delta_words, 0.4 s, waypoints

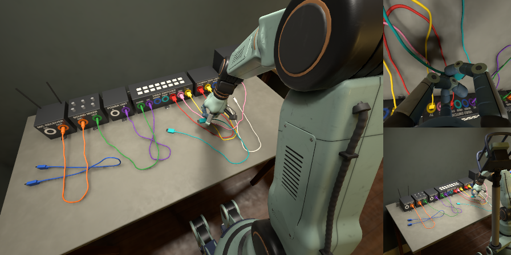R 71 523 440, -24 97 -3, -96 -24 -14, 13, tips 0 28 102, 7 -1 130, -9 0 130. Base. Camera 589, 0 79 61, 100 0 0

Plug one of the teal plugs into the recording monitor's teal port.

R right 46 up 29 away 53 cw 18 tipleft 1 close 2t500500500i487498492m514499490 B500500500
